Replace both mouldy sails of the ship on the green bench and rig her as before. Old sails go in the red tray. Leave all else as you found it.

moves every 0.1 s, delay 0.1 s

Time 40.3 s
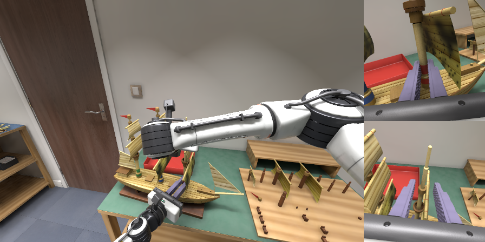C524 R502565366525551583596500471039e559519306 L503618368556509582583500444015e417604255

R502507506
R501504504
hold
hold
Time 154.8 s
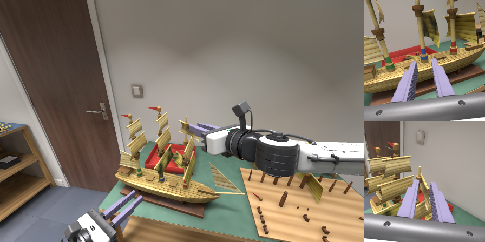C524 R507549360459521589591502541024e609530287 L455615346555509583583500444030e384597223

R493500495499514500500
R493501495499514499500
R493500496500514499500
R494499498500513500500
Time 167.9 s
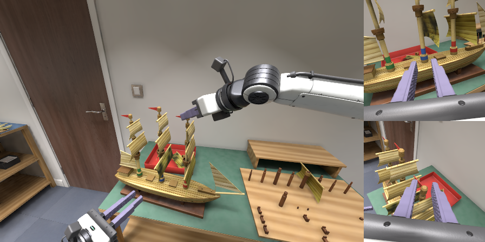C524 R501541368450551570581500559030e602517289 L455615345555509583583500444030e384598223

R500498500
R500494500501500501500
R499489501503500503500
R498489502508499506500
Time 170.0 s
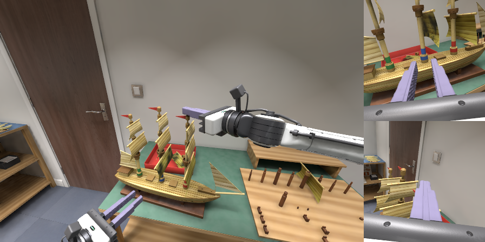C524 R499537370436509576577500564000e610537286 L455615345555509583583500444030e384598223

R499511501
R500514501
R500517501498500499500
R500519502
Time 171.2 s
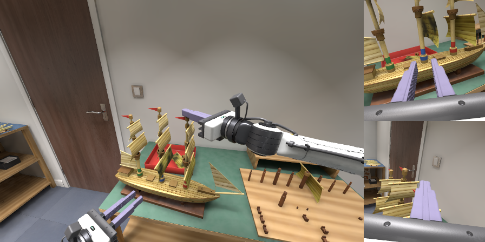C523 R499538370436503576576498564000e610543288 L455615346555508583583500444030e384598224

hold
R500524505 L500499516
R500514505 L502498530
R500499505 L510503539499501500500
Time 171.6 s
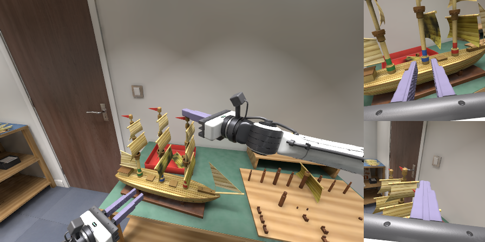C523 R499537370436505576577499564000e610541287 L455614352555508583583500444030e384597230

R498485503495500497500 L520507540
R493476501495501496500 L524507531500501500500
R486480500492501493500 L522505519
R477489501489501490500 L512504509
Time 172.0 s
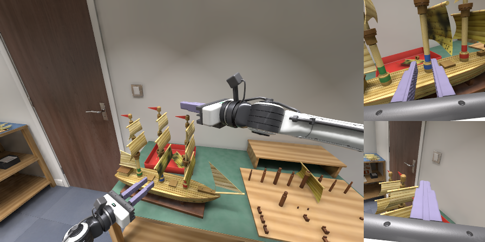C524 R497531371437514576577500564000e608532288 L464616364557508582582500443030e391599241

R471496502487502489500
R468500501486503489500 L499501500
R468500500486503489500
R472500500489502491500
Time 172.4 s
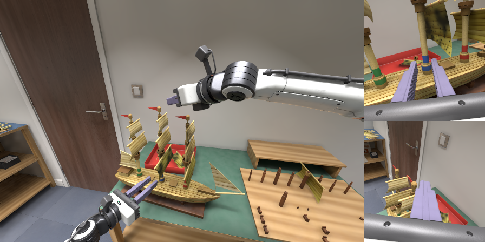C524 R484529372444539573579500561000e594515294 L466617365557509582582500443030e394600244

R477500500492501494500
R487500500496500497500
hold
hold
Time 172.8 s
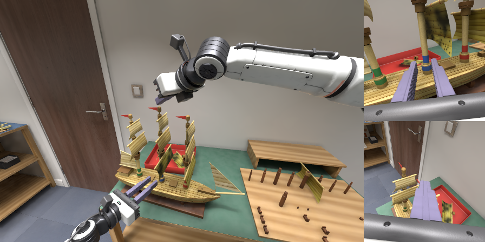C524 R476529372448551569580499560000e580507298 L466617365557509582582500443030e394600244

R500500500500500500530 L507501509
L514502517
R500501500 L516503519
L513503518
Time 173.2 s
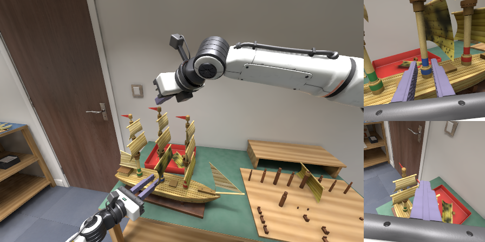C524 R476529372448551569580499560008e580507298 L471617371557508582582500443030e399600249

L512502517
L510502515
L506502509
hold
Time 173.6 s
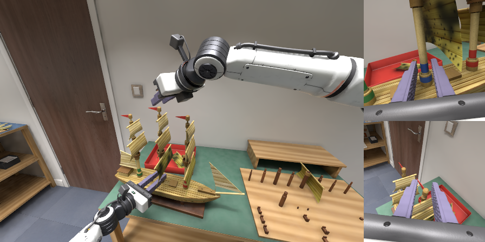C524 R476529372448551569580499560030e580507298 L475618377557509582582500443030e405600255

hold
hold
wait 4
L499500501
hold
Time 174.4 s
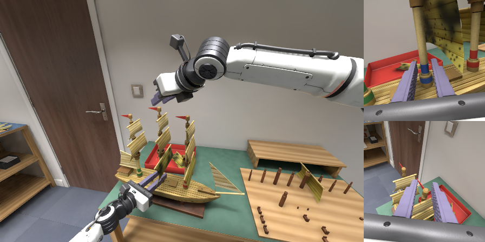C524 R476529372448550569580499560030e580508298 L475618377557509582582500443030e405600255

L500500500
hold
L501500500500500499470
hold
hold
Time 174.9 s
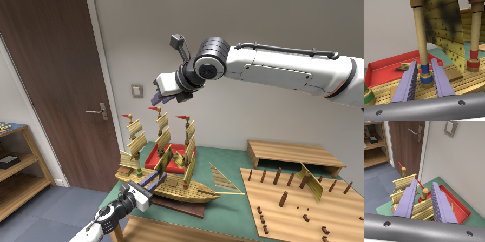C524 R476529372448550569580499560030e580508298 L475618378557508582582499443030e406600255

hold
hold
hold
hold
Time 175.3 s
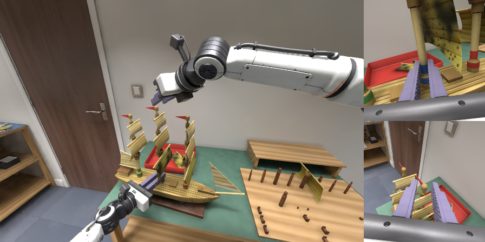C524 R476529372448550569580499560030e580507298 L475618378557508582582499443015e406600255

hold
R496506507499499501500
R493512513
R493513512
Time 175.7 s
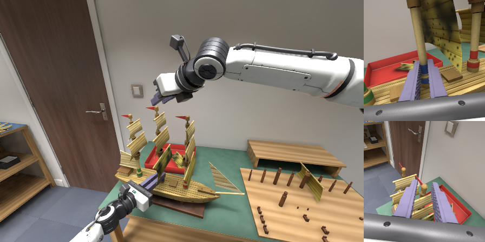C523 R475530373447551568579500561030e579508298 L475618378557508582582500443015e406601255

R495509507
R496508505
R496508505
R497504504
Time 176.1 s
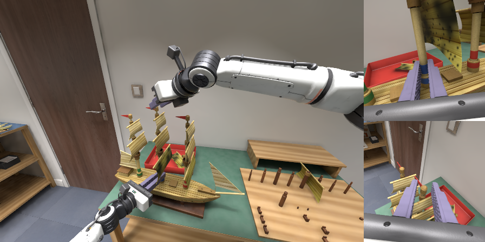C523 R472535377447551568579501561030e576511301 L475618378557508582582499443015e406600255

hold
R500500500
hold
R500500500500499500470
hold
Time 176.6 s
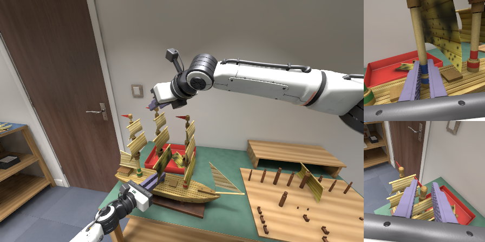C524 R472536378447551568579501561030e575511301 L475618378557508582582499443015e406600255

hold
hold
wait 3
R500498500
R500496500
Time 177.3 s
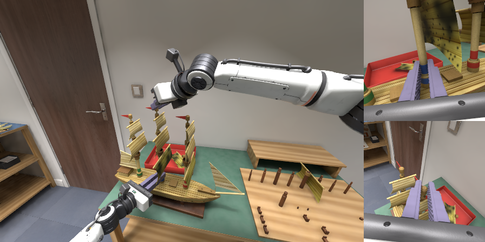C524 R472536378446551568579501562014e576512301 L475618378557508582582499443015e406600255

R500494500
R500492500
R500485500
R500479500
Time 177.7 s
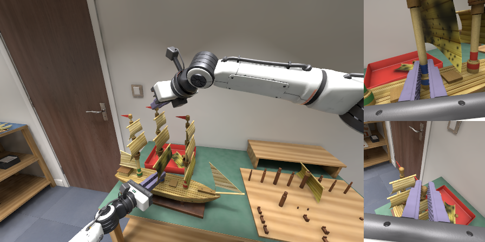C524 R472534378447552567579501562014e575511301 L475617378557508582582499443015e405600255

R500481500501500501500 L499507499499500501500
hold
hold
hold
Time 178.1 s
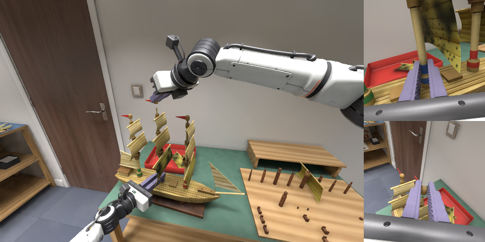C523 R472528378446551568579501562014e574509300 L475618378557508582582500443015e406600255

hold
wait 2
R499501500
Re499496499
R500501500
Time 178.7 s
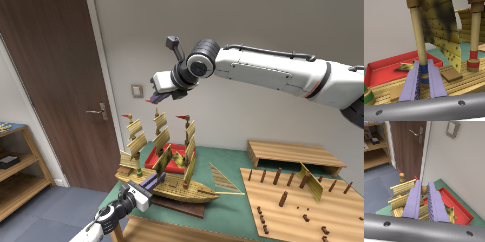C524 R472529378446551567579501562014e574509300 L475618378557508582582500443015e406600255

hold
hold
hold
hold
R509497508
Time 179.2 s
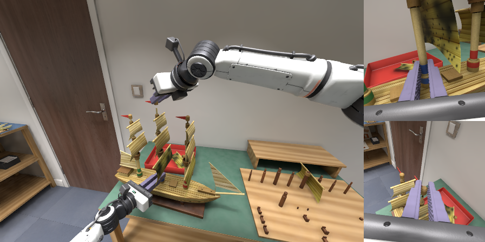C524 R472529378446551567579501562014e574509300 L475618378557508582582500443015e406601255

R521495515500501500500
R535498520500502500500
R545504522500503500500
R549512519500503500500
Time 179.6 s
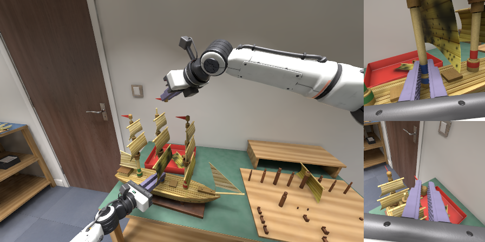C524 R484529385448551569580501560014e579511299 L475618378557508582582500443015e406601255

R550519514500505500500e532512490
R549525509500506500500e532512488
R547528506500507499500e530512487
R545533503500507499500
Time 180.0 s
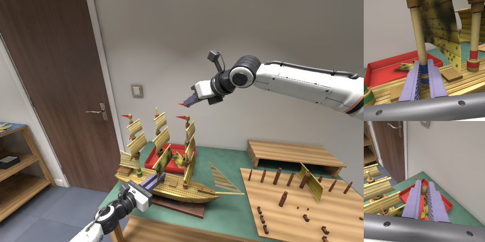C524 R506537390453551573584501554014e593516295 L475618378557508582582500443015e406600255

R543536500500508500500
R542538497499508500500
R540539495500508500500
R538541493500509499500
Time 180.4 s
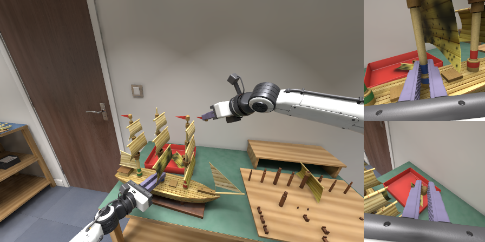C524 R527556389464551578591501542014e608526287 L475618378557508582582500443015e406600255

R536542491500509499500
R535542489500509500500
R534543488499509500500
R533544488499509500500
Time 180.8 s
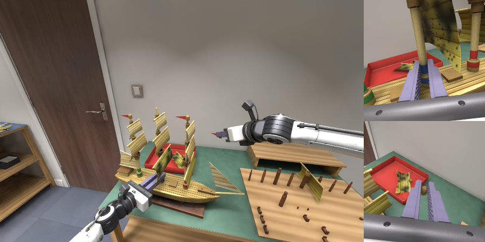C524 R543575384475551582596500529014e616535279 L475618378557508582582500443015e406600255

R533544489500508500500
R533543488500508500500
R533543488500508499500
R534543488500507499500
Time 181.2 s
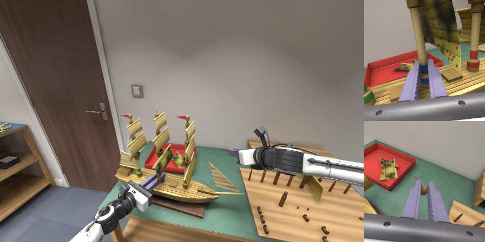C524 R556592379484551585598500518014e621541273 L475618378557508582582500443015e406600255

R534543488500507500500
R533543488500507500500e506508489
R532543488500506500500
R533543488500505500500
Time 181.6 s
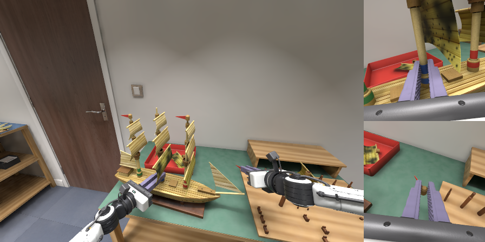C524 R571611373493551586600500508014e624546267 L475618378557508582582500443015e406600255

R533544488500504500500
R532542488500503499500
R530540488500502499500
R524533490 L500500500
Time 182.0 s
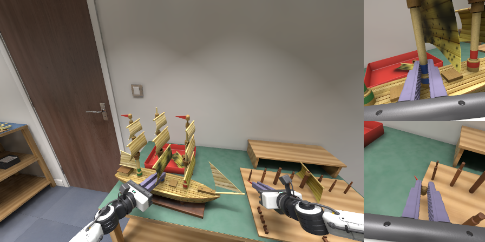C524 R585630367498551586600499502014e625551263 L475618378557508582582500443015e405600255

R517523493
R509511497499501500500
R502503499
R500500500500500500500
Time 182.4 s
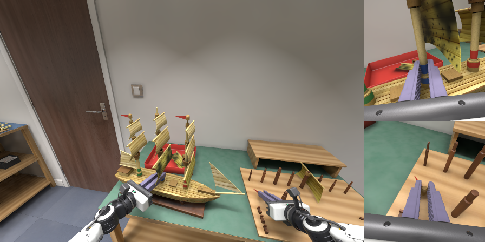C524 R592639365499551586600500501014e625554262 L475618378557508582582500443015e405600255

hold
R500500500
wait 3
R500499501
hold
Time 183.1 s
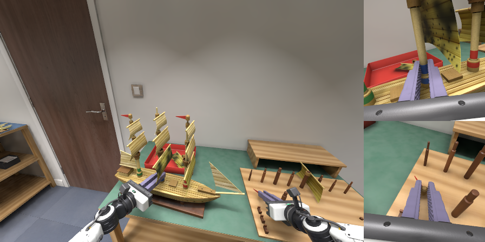C524 R591639365499551586600500501014e625554262 L475618378557508582582500443015e405600255

hold
hold
R500508500
R500516500
R499514499
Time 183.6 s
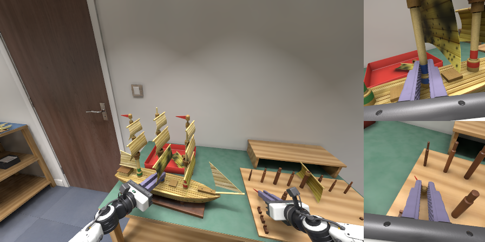C523 R592640365499551586600500501014e625555263 L475618378557508582582500443015e405600255

R500508500
R500503500
hold
hold
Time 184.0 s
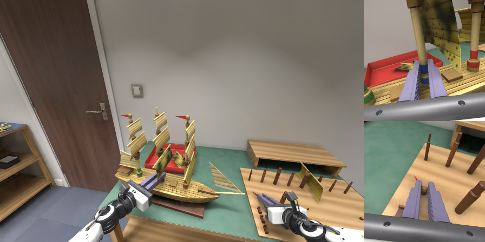C524 R591644365499551586600500501014e624557264 L475618378557509582582500443015e405600255

R500500500
R500500500500500500522
hold
hold
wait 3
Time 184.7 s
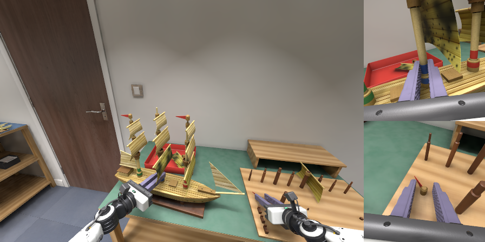C524 R591644365499551586600500501036e624557264 L475618378557509582582500443015e405600255

R500499498
R500490490
R500480482
R497472479
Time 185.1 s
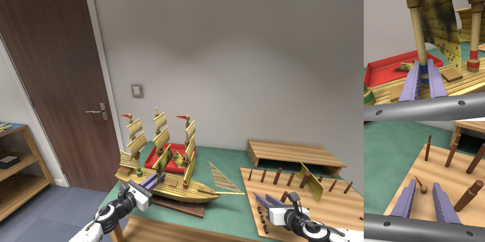C524 R591641362499551586600500501036e625556262 L475618377557509582582500443015e405600255

R492466480
R484460486500501500500
R476457493
R471457499500501500500
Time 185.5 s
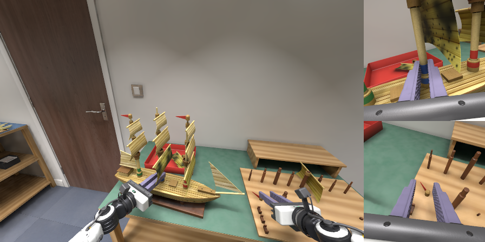C523 R586625355500551586600500500036e629548253 L475618378557509582582500443015e405600255

R470458502499502500500
R468459504
R467460504499501501500e495495518
R467461503498501502500
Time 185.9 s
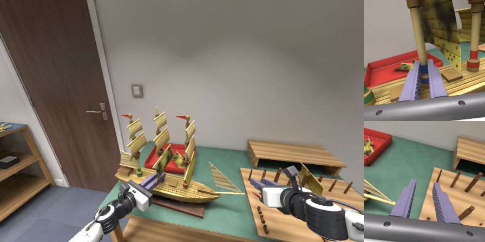C524 R572606355502552585600500498036e629546255 L475618378557509582582500443015e405600255

R467460502497501502500
R467460500497501502500
R467460500497501502500
R467461499496501502500
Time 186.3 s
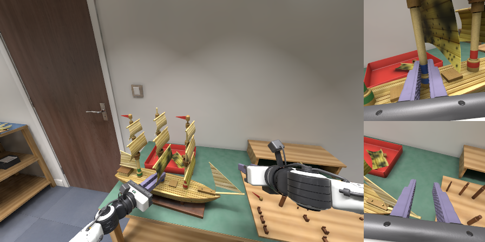C524 R557588356501556583600503497036e625544266 L475618378557509582582500443015e405600255

R467460497496500502500
R467460495496500503500
R467461495496501503500
R466461495497501503500e472477528
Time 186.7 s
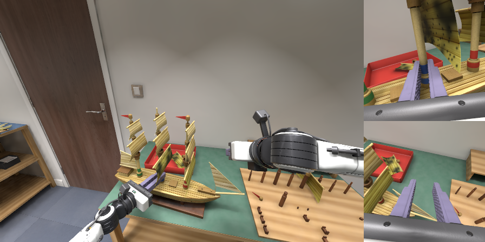C524 R543571355500561579600506496036e616538279 L475618378557509582582500443015e405600255

R465461495497501502500
R465461495498502502500
R464463496499502501500
R463465497500503500500
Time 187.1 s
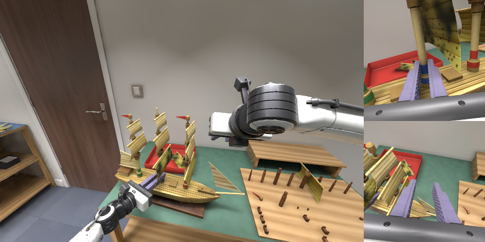C524 R527553353499564577599509493036e602528292 L475618378557509582582500443015e405600255

R461466499501505499500
R459469502503506498500e447466512
R457474506504507497500e446457502
R455479510505507496500e442462498
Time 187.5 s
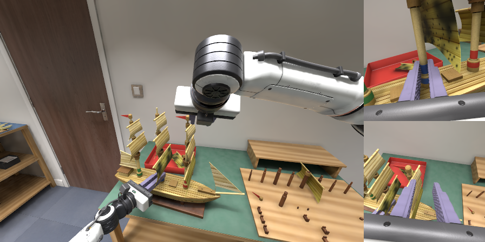C524 R509539353507562578599507485036e581515300 L475618378557509582582500443015e405600255

R454485514506507496500e438471495
R454492519506507496500e437481493
R455497522506506496500e437494493
R457503525505505497500
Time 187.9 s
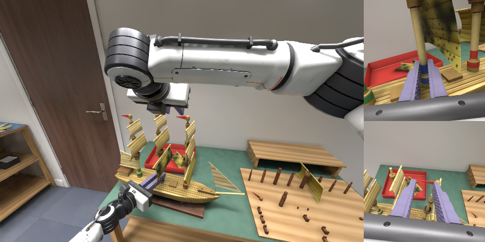C524 R489533360521555581596502473036e553501299 L475618378557509582582500443015e406600255

R460508527504503497500
R469509523
R479508517
R490505510501499500500
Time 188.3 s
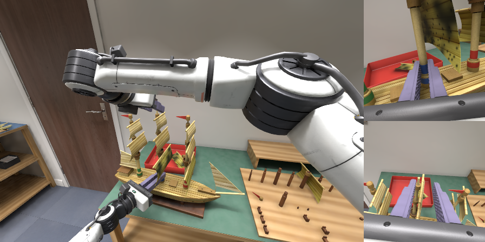C524 R474535370528551581595499469036e529506296 L475618377557508582582500443015e406600255

R497503504
hold
hold
hold
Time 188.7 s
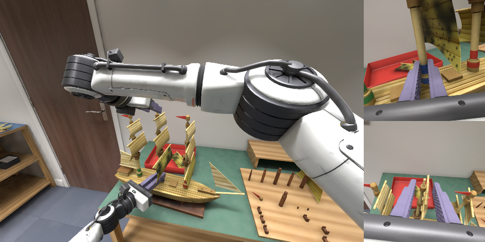C524 R472536372527550582595499469036e526508296 L475618378557509582582500443015e405600255

hold
R503506506500502501500
R505511512499503501500
R504511512499502501500
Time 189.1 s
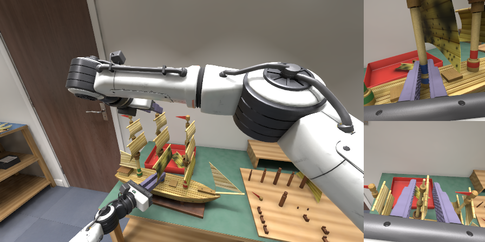C523 R473538374528551581595500467036e526508296 L475618378557508582582500443015e405600255

R503509508
R503507507
R502507507
R501505504
